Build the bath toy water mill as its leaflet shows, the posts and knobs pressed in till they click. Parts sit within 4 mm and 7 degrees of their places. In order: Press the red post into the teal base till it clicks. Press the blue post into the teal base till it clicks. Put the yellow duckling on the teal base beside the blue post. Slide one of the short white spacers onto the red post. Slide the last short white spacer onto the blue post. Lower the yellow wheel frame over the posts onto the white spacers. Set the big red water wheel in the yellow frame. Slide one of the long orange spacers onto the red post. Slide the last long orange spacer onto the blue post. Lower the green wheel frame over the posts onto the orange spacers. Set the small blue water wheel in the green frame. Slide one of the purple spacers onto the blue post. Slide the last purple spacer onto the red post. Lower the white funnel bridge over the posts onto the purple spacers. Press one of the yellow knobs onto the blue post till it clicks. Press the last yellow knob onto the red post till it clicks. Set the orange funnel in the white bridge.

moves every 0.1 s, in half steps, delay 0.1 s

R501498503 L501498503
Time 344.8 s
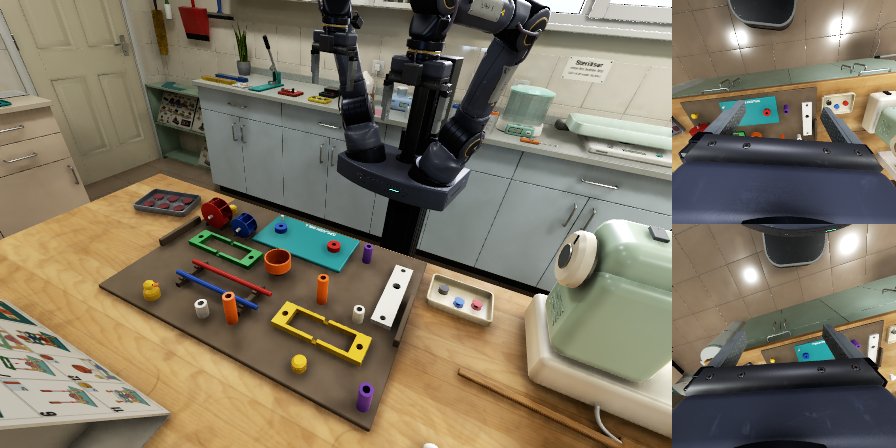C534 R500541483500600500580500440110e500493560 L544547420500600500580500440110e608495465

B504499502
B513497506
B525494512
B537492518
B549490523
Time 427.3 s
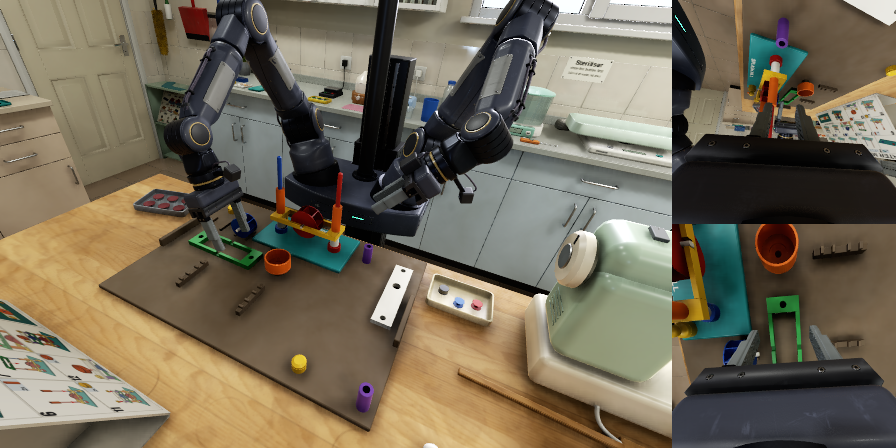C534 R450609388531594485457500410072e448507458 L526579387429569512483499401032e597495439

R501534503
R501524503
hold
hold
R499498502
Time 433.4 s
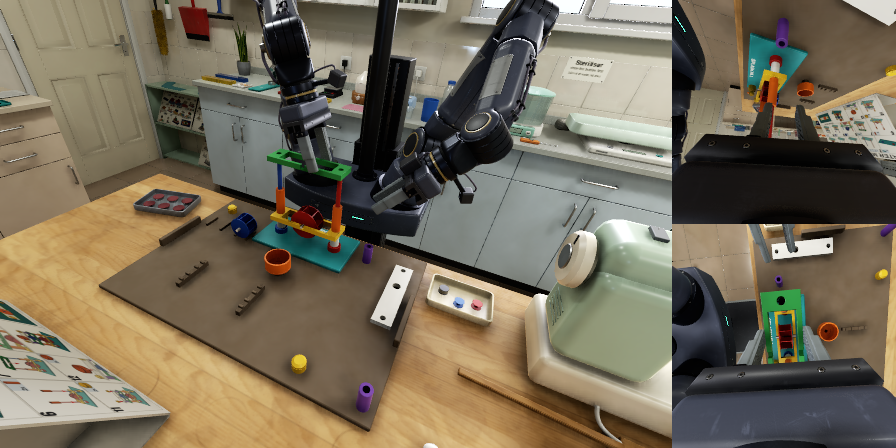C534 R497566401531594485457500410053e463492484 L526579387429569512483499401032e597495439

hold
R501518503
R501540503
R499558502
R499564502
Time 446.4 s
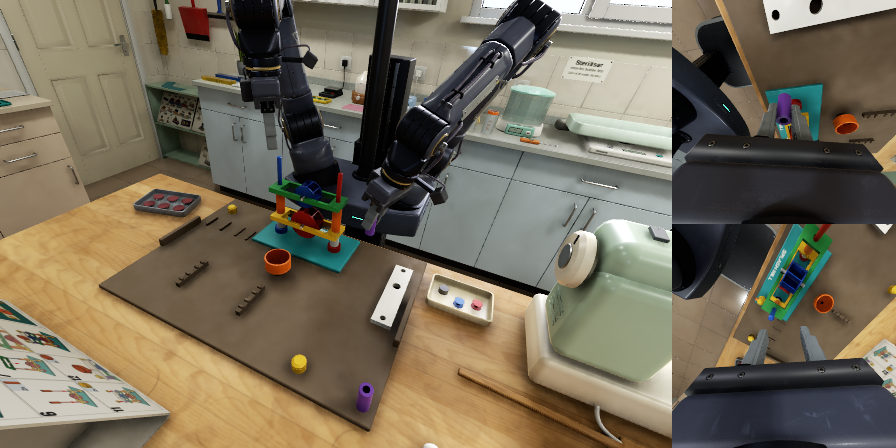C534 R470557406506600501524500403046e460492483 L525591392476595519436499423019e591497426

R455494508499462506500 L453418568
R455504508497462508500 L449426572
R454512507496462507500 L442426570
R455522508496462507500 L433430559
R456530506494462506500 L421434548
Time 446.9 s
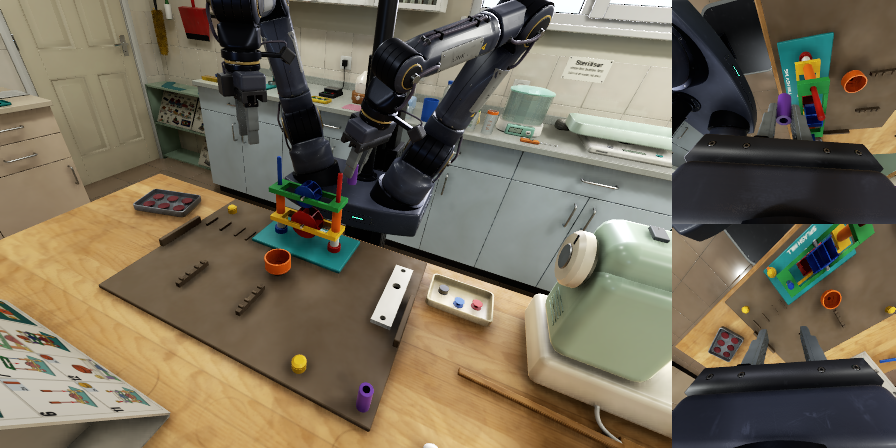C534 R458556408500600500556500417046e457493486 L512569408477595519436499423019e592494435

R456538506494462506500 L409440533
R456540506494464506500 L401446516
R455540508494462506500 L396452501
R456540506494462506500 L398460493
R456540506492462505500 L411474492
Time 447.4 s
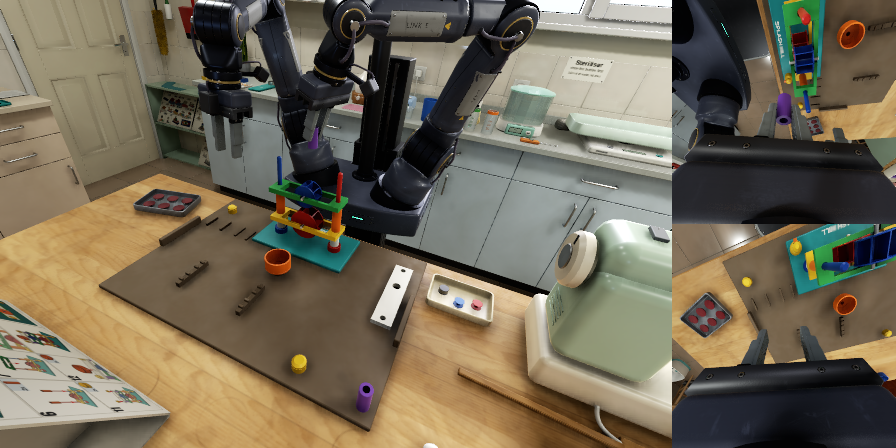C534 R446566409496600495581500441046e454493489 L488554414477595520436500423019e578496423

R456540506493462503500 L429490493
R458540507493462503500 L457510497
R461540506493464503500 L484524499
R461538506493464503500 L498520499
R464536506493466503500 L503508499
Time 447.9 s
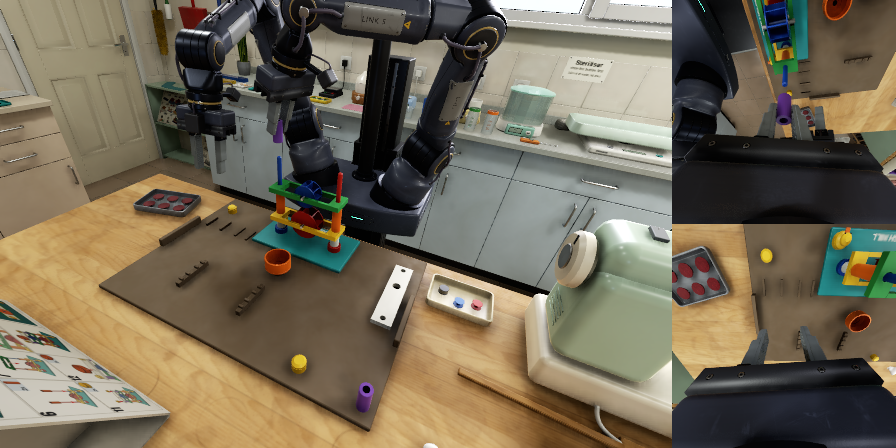C534 R433578410497599487597500475046e450494490 L472554413477595519436500423019e563500416

R475526503494476501500
R483516504497484501500
R493506503497492501500
hold
hold
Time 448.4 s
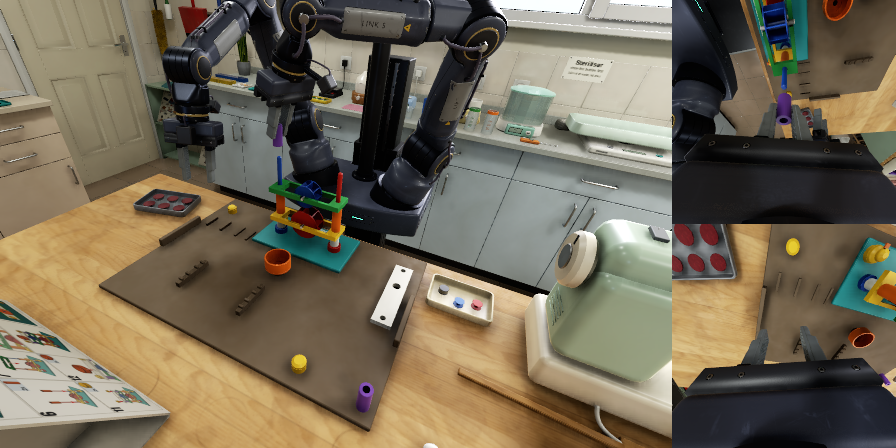C534 R428584410499599483600500492046e448495490 L472554412477595519436500423019e563500416

hold
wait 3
R504498500 L503498502
L504498500
hold
L503500502
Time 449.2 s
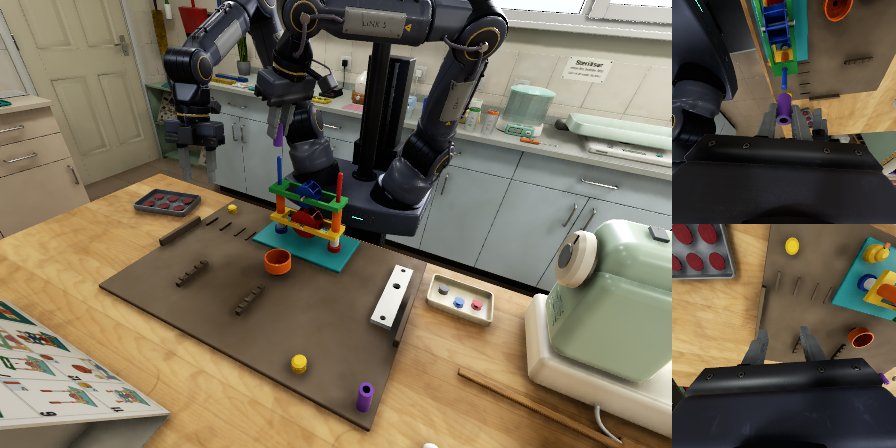C534 R428584410499598483600500492046e448495490 L473554412476595519436500423019e563500416

hold
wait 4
L502512501
L503526502
L503530502
L503524502
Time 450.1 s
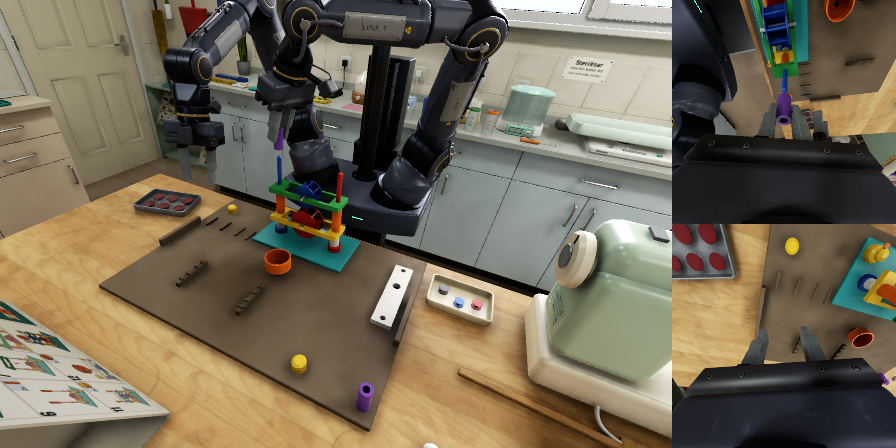C534 R428584410499598483600500492046e448495490 L473558412477595519436500423019e564500416

R502498501 L502518501
L502514501
L502508501
hold
hold
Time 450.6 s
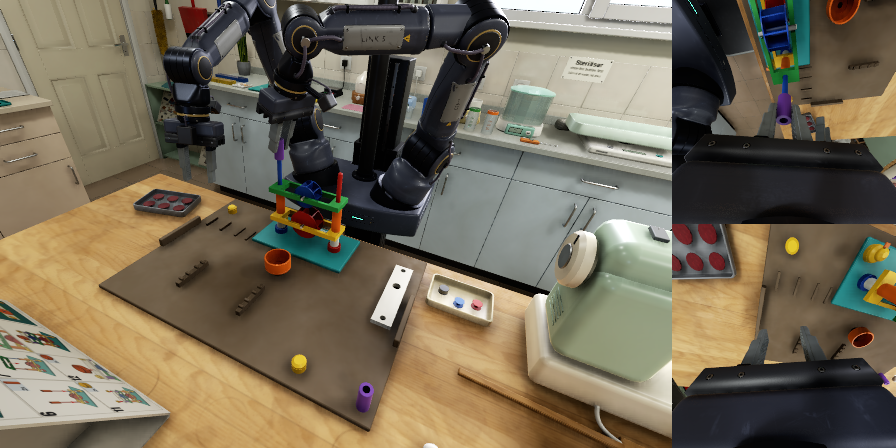C534 R428584410499598483600500492046e448495490 L473562412477595519436500423019e564500415

L502524501
L502550501
L503564502
L503558502
L503544502
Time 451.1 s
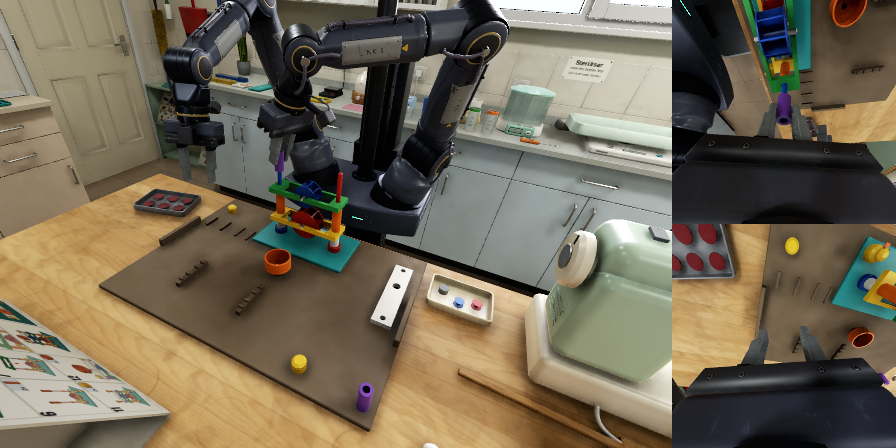C534 R428584410499598483600500492046e448495490 L473571412477595520436500423019e563501413

L502528501500500500513
L502512501
hold
hold
hold
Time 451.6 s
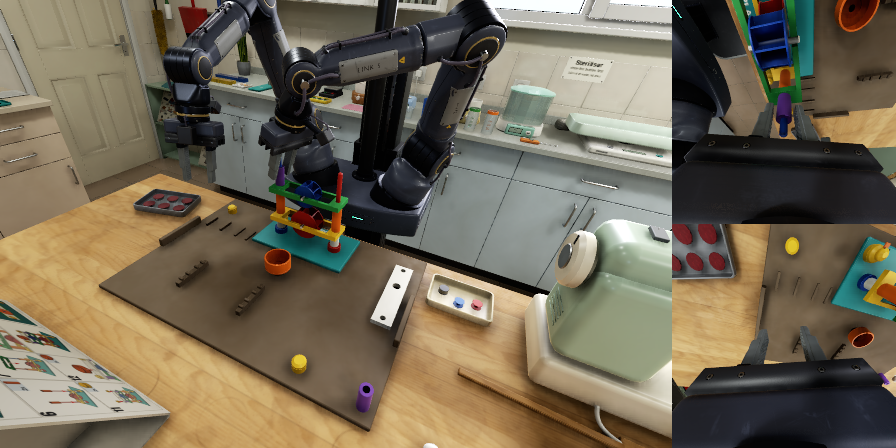C534 R428584410499598483600500492046e448495490 L473578412477595520436500423032e562502412

hold
L502472501
L502448497500498500506
L509434482499492502500
L518440464500486500500
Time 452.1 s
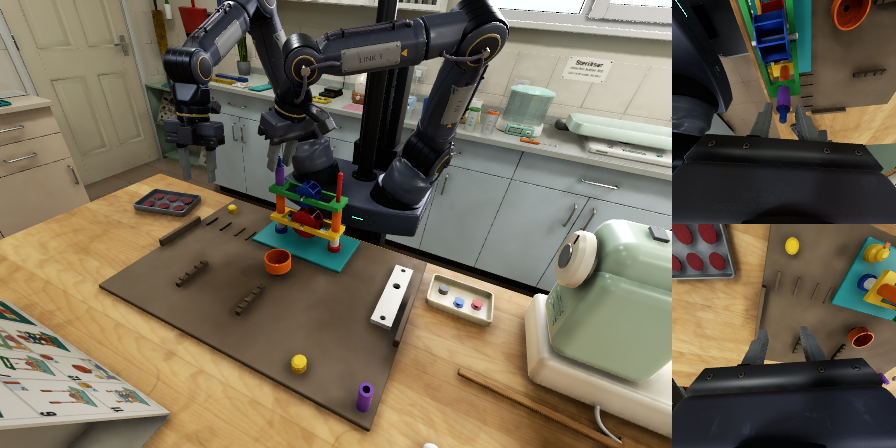C534 R428584410499598483600500492046e448495490 L473569411476595519437500422032e564501414

L529464438500478500500
L536494416500470500500
L540512405500466500500
L543516400500464500500
L543518400500464500500
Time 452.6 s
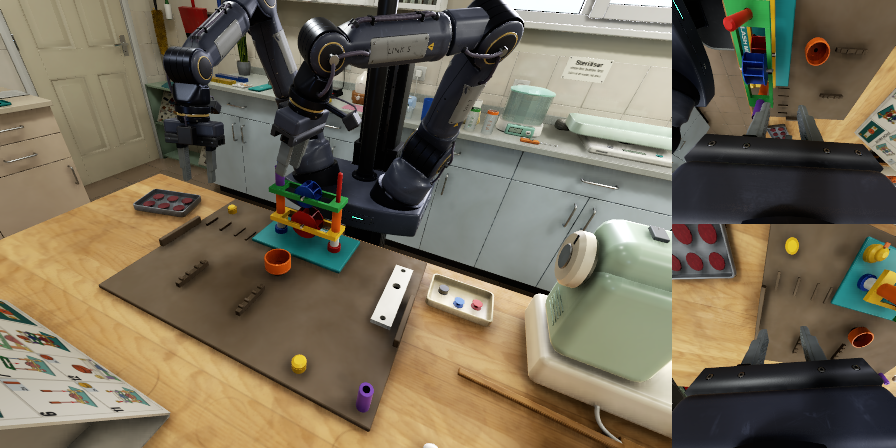C534 R428584410499598483600500492046e448495490 L481566392472595513457500410038e569501414

L544518398500464500500
L543520400500464500500
L542520401497464501500
L542526401497464501500
L542530406500466500500
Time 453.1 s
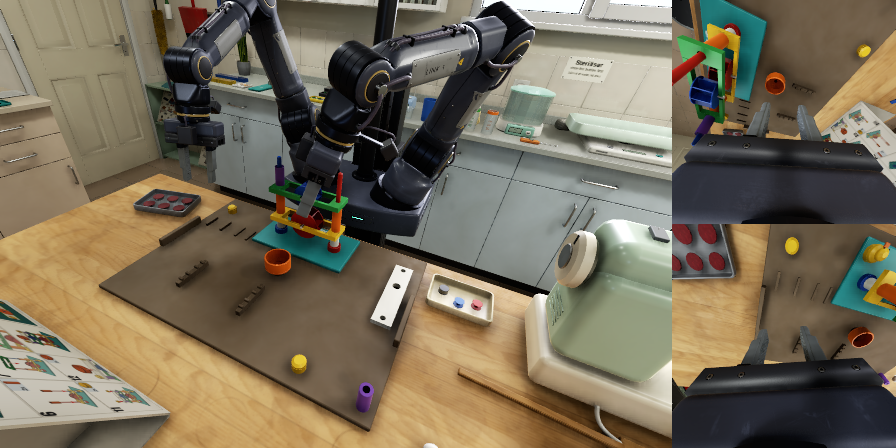C534 R428584410499598483600500492046e448495490 L493572365469595503489500401038e573503410

L543540404500466500500
L542544406498466499500
L540546409498466499500
L540548409500466500500
L539548411499468502500
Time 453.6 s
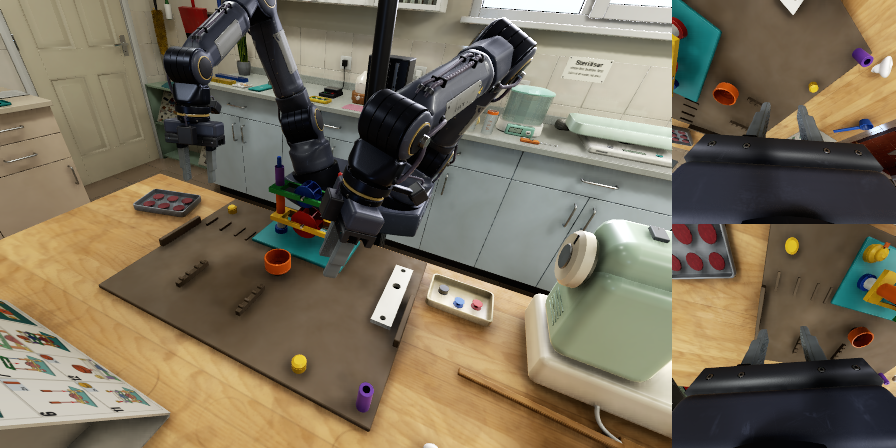C534 R428584410499598483600500492046e448495490 L504583340470595494520500402038e572509402

L542550409497468501500
L540548412498468499500
L540550412500468500500
L536546419500470500500
L532540430497474501500
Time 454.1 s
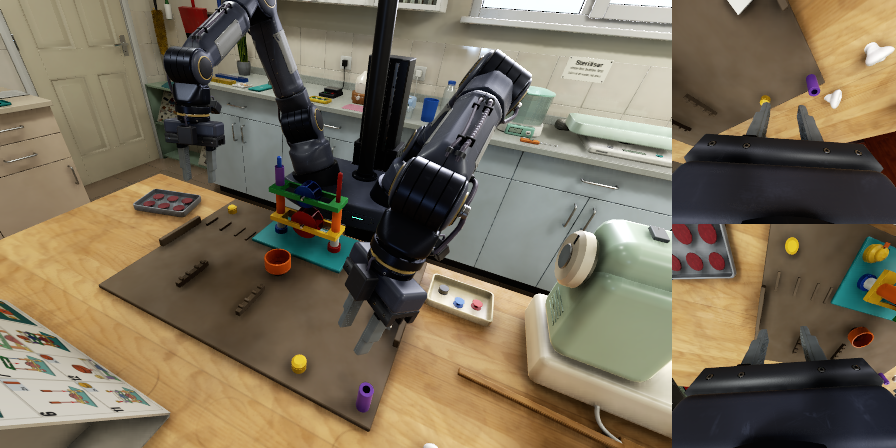C534 R428584410499598483600500492046e448495490 L514596316473595486547501412038e569520392

L523528448497482501500
L515516469498488499500
L506504487500494500500
hold
L502498501
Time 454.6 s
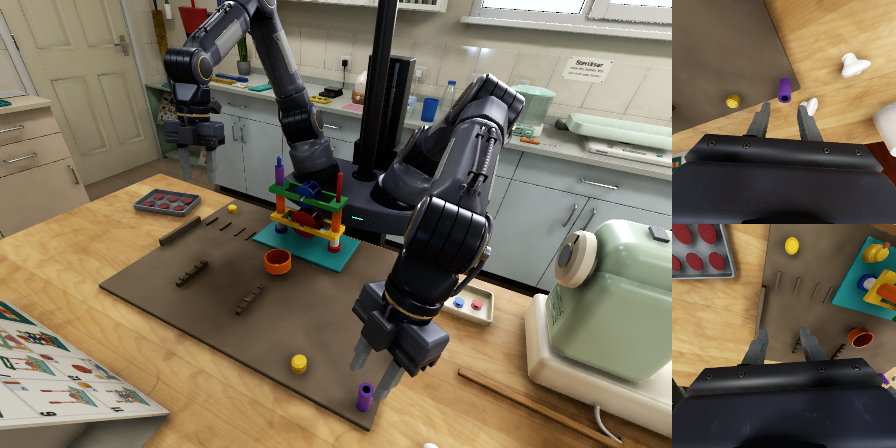C534 R428584410499598483600500492046e448495490 L519602306475595483558500418038e566528386

hold
hold
L501514503
L501530503
L502542501
L502542501
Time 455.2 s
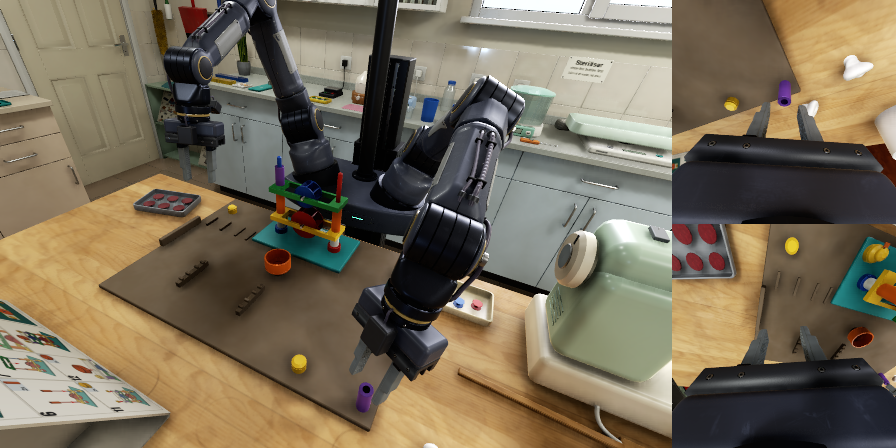C534 R428584410499598483600500492046e448495490 L519605306475595483558500418038e567529385

L501534503
L501522503
hold
hold
hold
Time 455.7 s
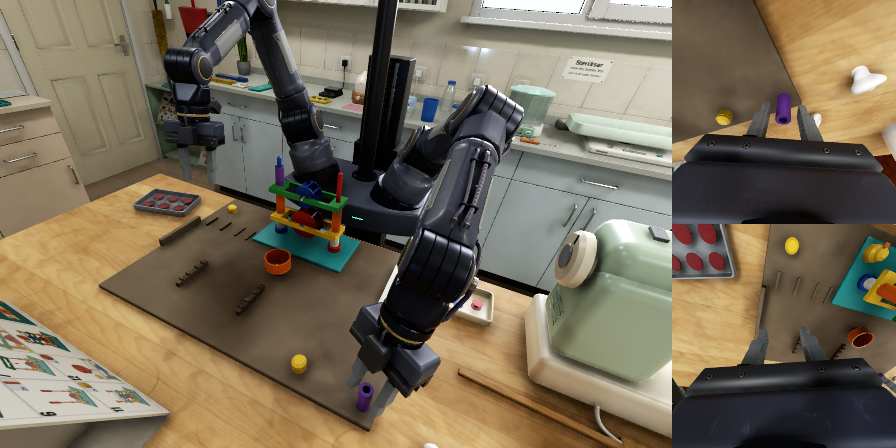C534 R428584410499598483600500492046e448495490 L519613306475595483558500418038e566532384

L501498503498500499461
hold
hold
hold
hold
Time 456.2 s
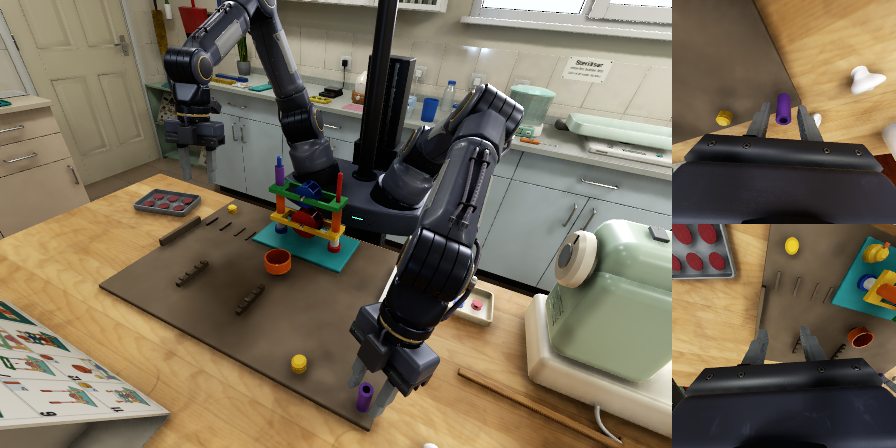C534 R428584410499598483600500492046e448495490 L519613306475595482558499418033e566532384

hold
hold
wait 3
L500476504
L499450513
L496436537
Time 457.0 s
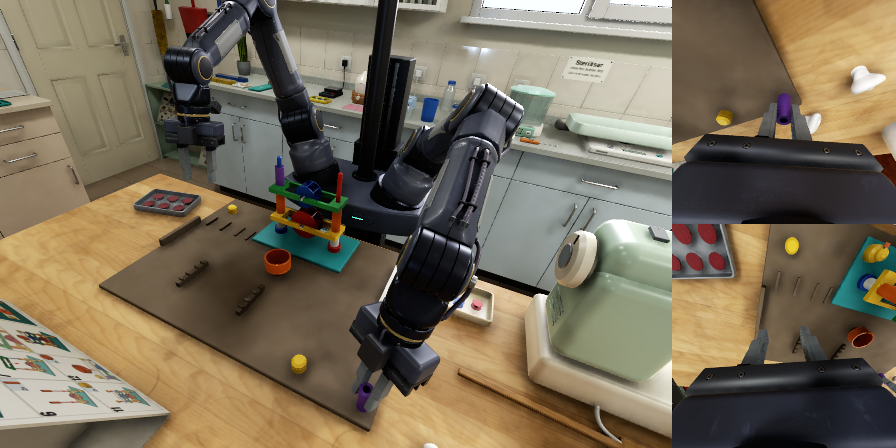C534 R428584410499598483600500492046e448495490 L519612307475595482558499418018e566531384

L493436564
L492438582
L490438588
L490438592
L491442591
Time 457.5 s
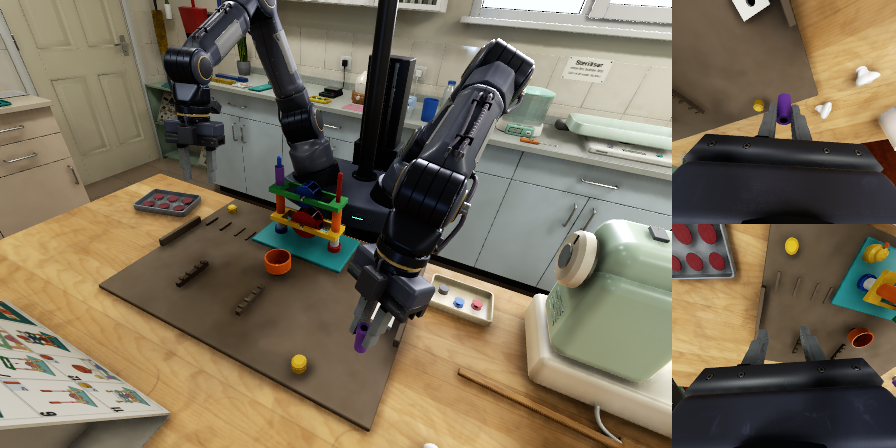C534 R428584410499598483600500492046e448495490 L517595323475595481558499418018e571514397

L490442592
L491442591
L490440592
L491440591
L490438592
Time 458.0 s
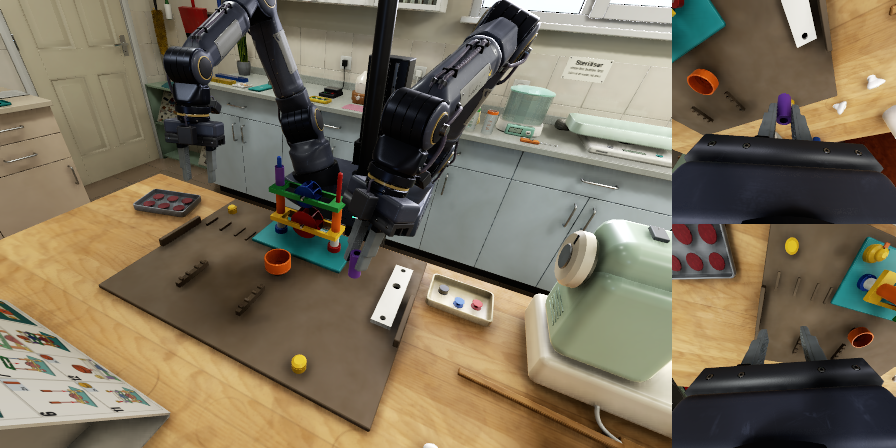C534 R428584410499598483600500492046e448495490 L514580346475595481558499418018e576501414

L490440592
L488442591
L489442590
L491440591
L491442591
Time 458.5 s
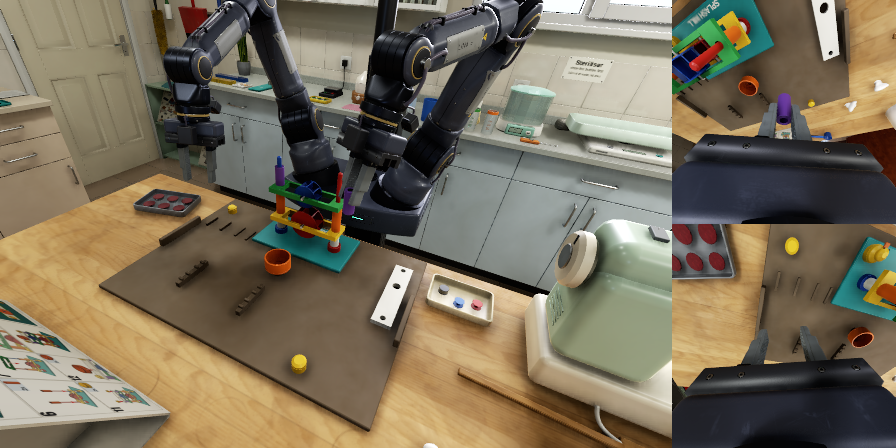C534 R428584410499598483600500492046e448495490 L510563372475595481558499418018e586494433

L491442591
L491444586
L493462571
L495482553
L497506531
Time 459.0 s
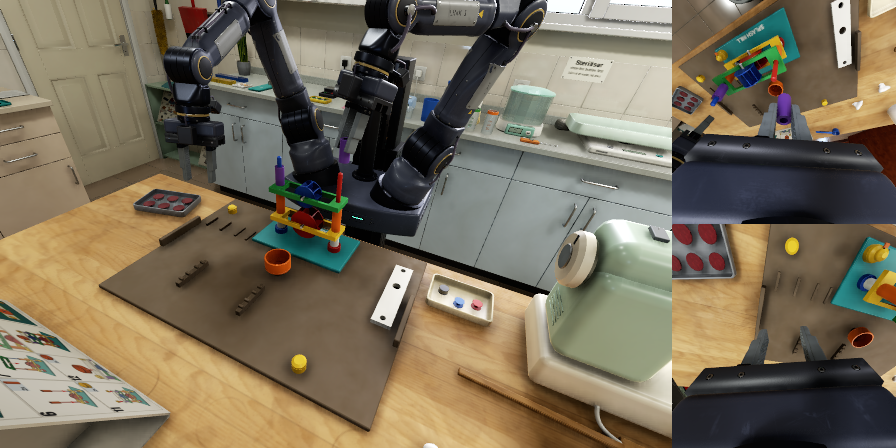C534 R428584410499598483600500492046e448495490 L508551392475595481558499418018e591493440

L499522513
L500520504
hold
hold
hold
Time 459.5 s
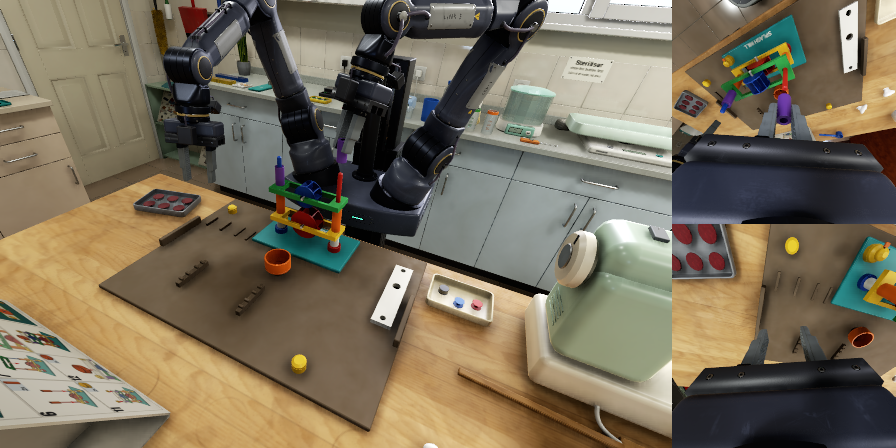C534 R428584410499598483600500492046e448495490 L507554396475595482558499418018e592493441

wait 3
L502512501
L503526502
L503530502
L501524503
L501518503
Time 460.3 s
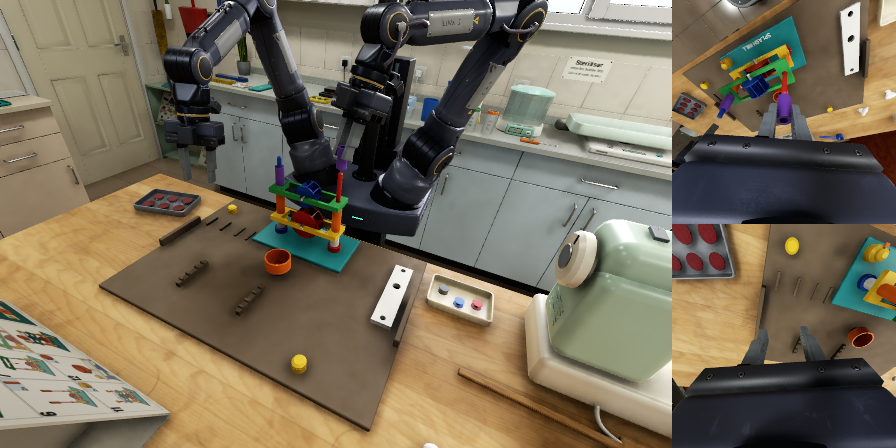C534 R428584410499598483600500492046e448495490 L507559396475595482558499418018e592493441

L501514503
L502508501
hold
hold
hold
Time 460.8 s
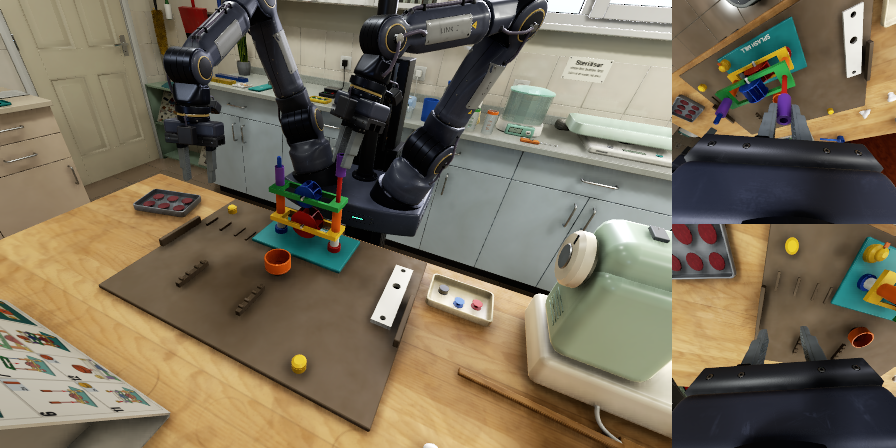C534 R428584410499598483600500492046e448495490 L507562395475595482558499418018e591493440

L501524503
L501550503
L502564501
L502558501
L502542501
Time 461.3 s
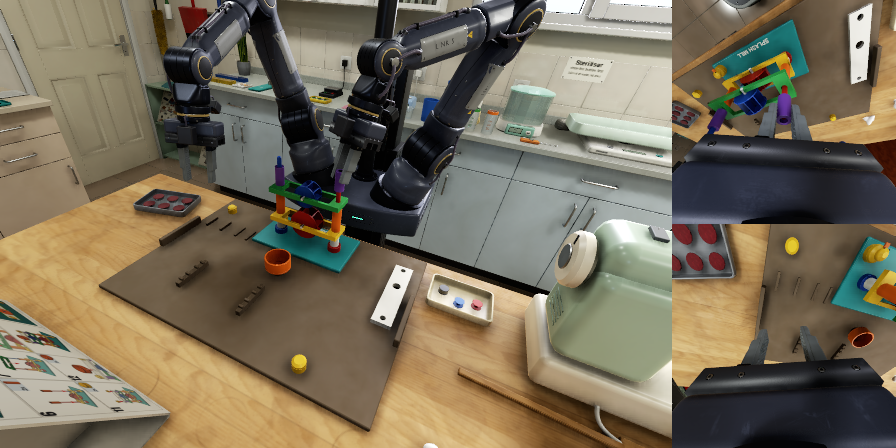C534 R428584410499598483600500492046e448495490 L507572395475595482558499418018e590493439

L501526503500500500514
L502512504
hold
hold
hold
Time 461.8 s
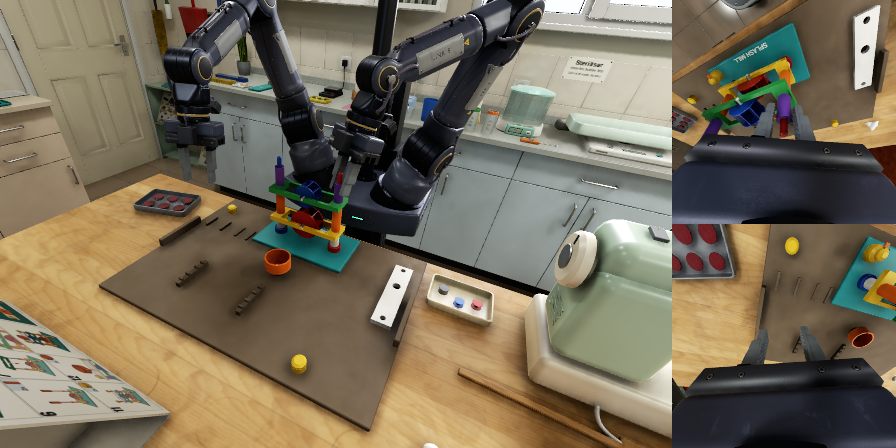C534 R428584410499598483600500492046e448495490 L507577396476595482558499418032e588493437

hold
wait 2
L521488515
L545476530
L563470539500498500500
L569476536501496498525
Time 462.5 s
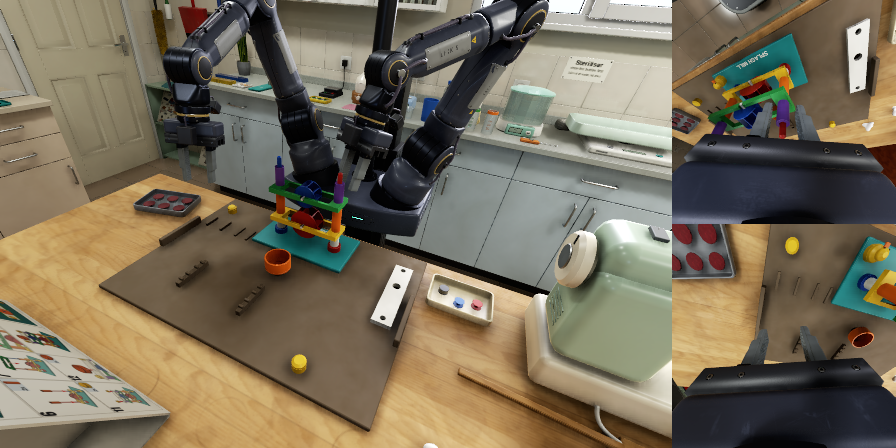C534 R428584410499598483600500492046e448495490 L513574400475595482558499418032e593493441

L560498509503490495500
L549526478507484493500
L542552448511478490500
L539566433512474489500
L539572425513472487500
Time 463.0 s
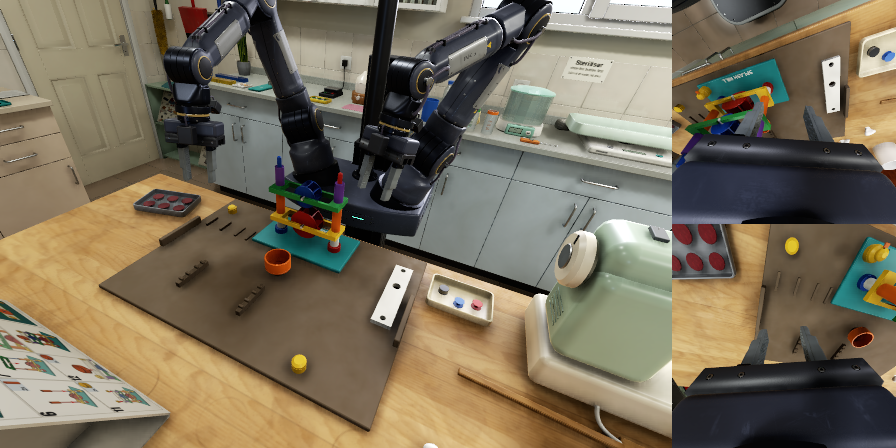C534 R428584410499598483600500491046e448495490 L528582393485598486570500429057e596494444

L539572425513470487500
L541572426512470489500
L541570426512470489500
L535564432511472490500
L530558441511476493500
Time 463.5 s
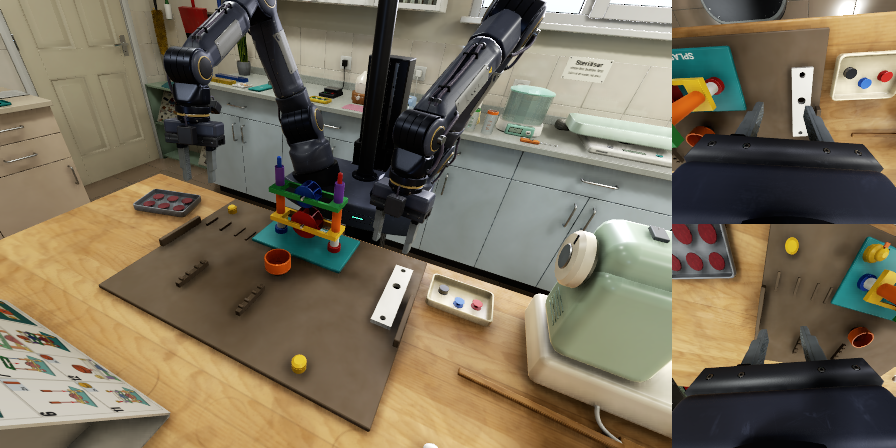C534 R428584410499598483600500492046e448495490 L537599376497600495585500447057e585495428

L522542457508484495500
L517526473504490498500e492518464
L507510488501494498500
hold
hold
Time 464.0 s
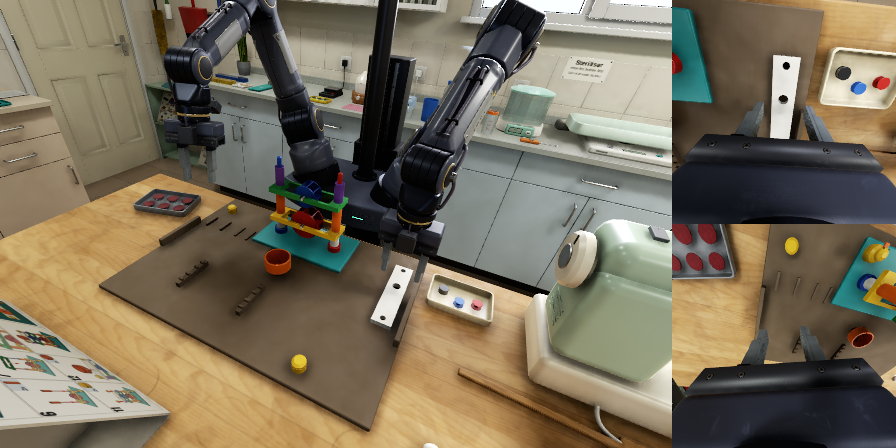C534 R428584410499598483600500492046e448495490 L542607367500600500591500458057e580500416

L501498503
hold
hold
L501514503
L501532503
L501542503
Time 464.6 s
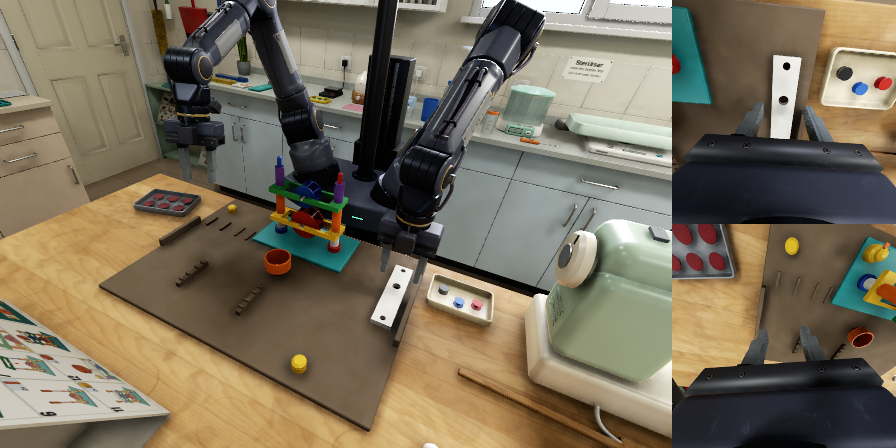C534 R428584410499598483600500492046e448495490 L541609367500600500590500457057e579500415

L501542503
L501534503
L501524503
hold
hold
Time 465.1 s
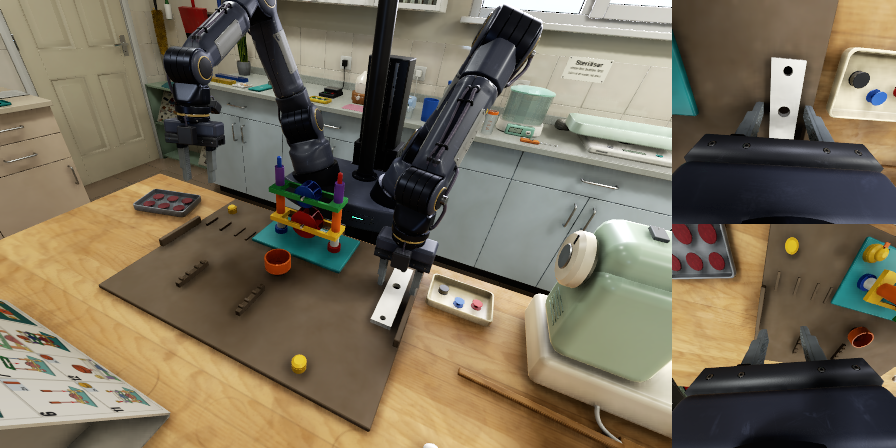C534 R428584410499598483600500492046e448495490 L541618368501600500591500458057e576503410

hold
L500500500500500500460
L500500500500500500460
L502498501500500500460
L501498503
L501498503500500500460
